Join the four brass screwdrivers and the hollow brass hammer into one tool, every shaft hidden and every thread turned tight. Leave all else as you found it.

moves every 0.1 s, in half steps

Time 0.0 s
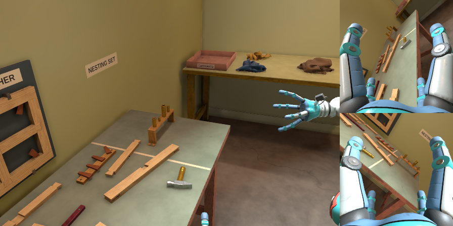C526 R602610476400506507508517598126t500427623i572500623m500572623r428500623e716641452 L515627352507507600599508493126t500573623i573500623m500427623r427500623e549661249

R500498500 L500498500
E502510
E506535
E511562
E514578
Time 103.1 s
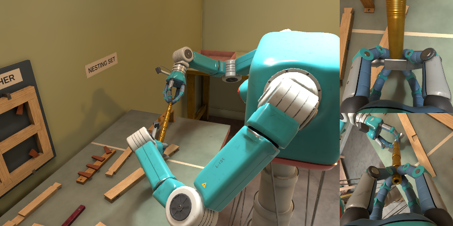C526 R499608503473567431535574558008t500490623i511500622m500512623r489500622e574601567 L484646463516572568586456526028t500521622i521500621m500479621r479500621e510615363

Rt500516490i478502485m499475483r520502487 Lt502473483i461508467m510530480r531510478
R504498500502496504500t500506497i491501496m500490495r508501496 Lt502473483i461508467m510530480r531510478
R504498500503492507500t500499500i501500500m500501500r499500500 Lt502473483i461508467m510530480r531510478
R502496499506482517500t500498500i502500500m500502500r498500500 Lt502473483i461508467m510530480r531510478
R502496499513470532500t500497500i503500500m500503500r497500500 Lt502473483i461508467m510530480r531510478
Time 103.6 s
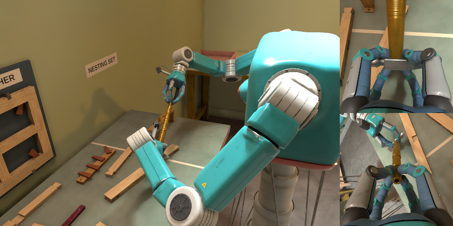C526 R499608503474567431525574562013t500488623i513500623m500514623r487500623e574601567 L484646463516572568586456526028t500521622i521500621m500479621r479500621e510615363

R502498499520452550500t500497499i503500499m500503499r497500499 Lt502473483i461508467m510530480r531510478
R502498499525436566500t500493500i506500500m500506500r493500500 Lt502473483i461508467m510530480r531510478
R502496499527430571500m500504500r495500501 Lt502473482i461508466m510530479r531510478
R502496499528428573500 Lt502473482i461508466m510530479r531510478
R504498498526428574500t500498500m500501500 Lt502473483i461508467m510530480r531510478
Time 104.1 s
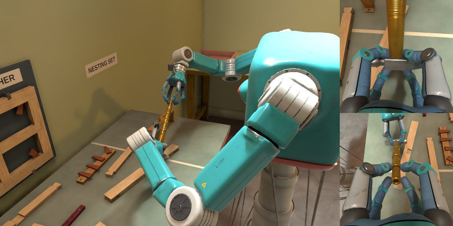C526 R499608503473568431447549569025t500481623i519500623m500519623r481500623e574600568 L484646463516572568586456526028t500521622i521500621m500479621r479500621e510615363

R503498501526428574500r499500500 Lt502473483i461508467m510530480r531510478
R503496501529428575500i501500500 Lt502473483i461508467m510530480r531510478
R502496499529428575500 Lt502473483i461508467m510530480r531510478
R503496496528426573500 Lt502473483i461508467m510530480r531510478
R502496499528428573500 Lt502473482i461508466m510530479r531510478
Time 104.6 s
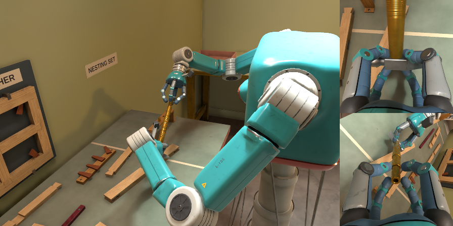C526 R499608503474567431404480517026t500480623i520500623m500520623r480500623e574599569 L484646463516572568586456526028t500521622i521500621m500479621r479500621e510615363

R502496499529428575500 Lt502473482i461508466m510530479r531510478
R504498498529428575500 Lt502473483i461508467m510530480r531510478
R502496499526428574500 Lt502473483i461508467m510530480r531510478
R502498499528426573500 Lt502473483i461508467m510530480r531510478
R502498499528428573500 Lt502473483i461508467m510530480r531510478
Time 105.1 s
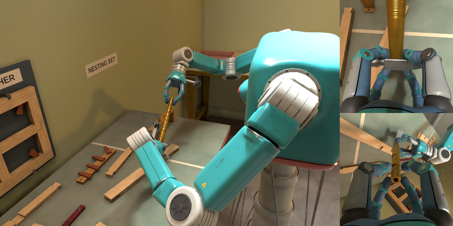C526 R499608503474567431451429449026t500480623i520500623m500520623r480500623e574599569 L484646463516572568586456526028t500521622i521500621m500479621r479500621e510615363

R502496499528428573500 Lt502473483i461508467m510530480r531510478
R504496500528428573500 Lt502473482i461508466m510530479r531510478
R504498500529428575500 Lt502473482i461508466m510530479r531510478
R502498499527428576500 Lt502473483i461508467m510530480r531510478
R502498499526428574500 Lt502473483i461508467m510530480r531510478
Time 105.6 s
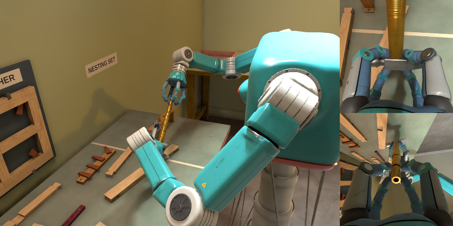C526 R499608503473567431536441428026t500480623i520500623m500520623r480500623e575598569 L484646463516572568586456526028t500521622i521500621m500479621r479500621e510615363

R502496499528428573500 Lt502473483i461508467m510530480r531510478
R502496499529428575500 Lt502473483i461508467m510530480r531510478
R502496499529428575500 Lt502473483i461508467m510530480r531510478
R504498498529428575500 Lt502473483i461508467m510530480r531510478
R502498499528428573500 Lt502473482i461508466m510530479r531510478
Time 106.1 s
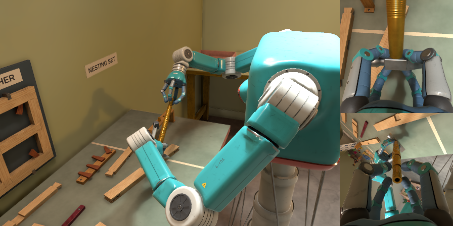C526 R499608503473567431596513475026t500480623i520500623m500520623r480500623e574598570 L484646463516572568586456526028t500521622i521500621m500479621r479500621e510615363

R502498499526430569500 Lt502473482i461508466m510530479r531510478
R502496499518454547500 Lt502473483i461508467m510530480r531510478
Lt502473483i461508467m510530480r531510478
R503496501500498504500 Lt502473483i461508467m510530480r531510478
Lt502473483i461508467m510530480r531510478
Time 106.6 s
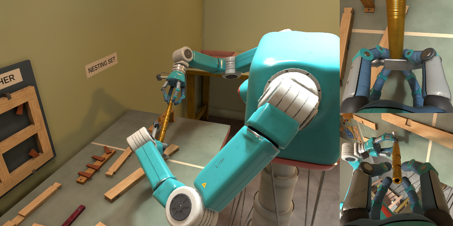C526 R499608503473567431588546511026t500480623i520500623m500520623r480500623e575598570 L484646463516572568586456526028t500521622i521500621m500479621r479500621e510615363

R504498498500500500500 Lt502473483i461508467m510530480r531510478
Rt500503500i497500500m500497500r503500500 Lt502473483i461508467m510530480r531510478
R502496499499502498500t500510500i490500500m500490500r510500500 Lt502473482i461508466m510530479r531510478
R503496501497504495500t500504498i493500497m500493497r507500497 Lt502473482i461508466m510530479r531510478
R503496501497510488500t500501500i498500500m500498500r502500500 Lt502473483i461508467m510530480r531510478
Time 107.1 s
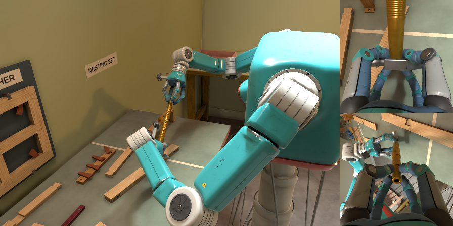C526 R499608503474567431589545509014t500486623i514500623m500514623r486500623e575598570 L484646463516572568586456526028t500521622i521500621m500479621r479500621e510615363

R504496500494518483500t500504500i496500500m500496500r504500500 Lt502473483i461508467m510530480r531510478
R504496498486538462500t500503501i503500501m500502501r497500501 Lt502473483i461508467m510530480r531510478
R501498497477560438500t500504500 Lt502473483i461508467m510530480r531510478
R501498497472572427500t500506496i489500494m500489494r510500495 Lt502473483i461508467m510530480r531510478
R504498498471574425500t500513491i477500487m500477486r522500487 Lt502473482i461508466m510530480r531510478
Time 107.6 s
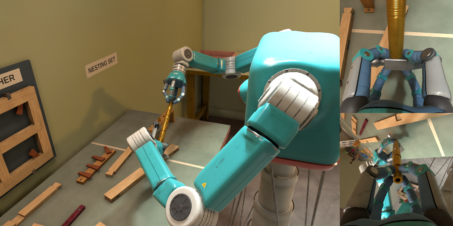C526 R499608503474567431594502466011t500489623i514500622m500514623r486500622e575598570 L484646463516572568586456526028t500521622i521500621m500479621r479500621e510615363

R504498498471574425500t500519486i470500479m500470478r529500479 Lt502473482i461508466m510530480r531510478
R502498499471574425500t500516489i474500483m500474482r522500485 Lt502473482i461508466m510530480r531510478
R502496499474572426500t500510494i479500488m500479488r515500492 Lt502473483i461508467m510530480r531510478
R502496499473572424500m500479487 Lt502473483i461508467m510530480r531510478
R504496498471574425500r515500491 Lt502473483i461508467m510530480r531510478
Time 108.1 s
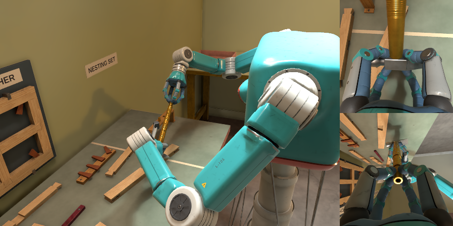C526 R499608503474567431530438428009t500490621i513500622m500512622r491500621e574598569 L484646463516572568586456526028t500521622i521500621m500479621r479500621e510615363

R504498498471574425500i479500487 Lt502473483i461508467m510530480r531510478
R502498499471574425500 Lt502473483i461508467m510530480r531510478
R502496499473574424500 Lt502473483i461508467m510530480r531510478
R502496499473574424500 Lt502473483i461508467m510530480r531510478
R504496498471574425500 Lt502473482i461508466m510530479r531510478
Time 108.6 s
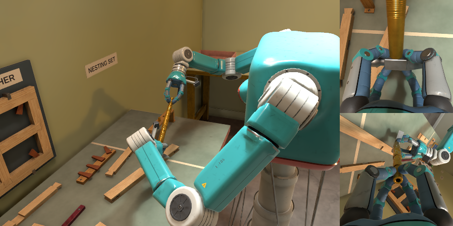C526 R499608503474568431437434459009t500490621i513500622m500512622r491500621e574599569 L484646463516572568586456526028t500521622i521500621m500479621r479500621e510615363

R504498498471574425500 Lt502473482i461508466m510530479r531510478
R502496499471572425500 Lt502473483i461508467m510530480r531510478
R502496499471574425500 Lt502473483i461508467m510530480r531510478
R502496499473574424500m501479487r516500490e499508494 Lt502473482i461508466m510530479r531510478
R502496499473574424500m501479487 Lt502473482i461508466m510530479r531510478
